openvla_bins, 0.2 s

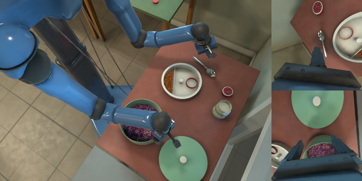R 139 208 1006, 17 39 90, -67 72 -19, 94. L 389 -190 1111, 46 33 82, -88 31 37, 0. Base. Camera 1163, -10 -39 -92

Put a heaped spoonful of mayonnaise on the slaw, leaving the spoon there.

128 128 128 128 128 128 255 127 126 140 113 123 123 109 128 128 128
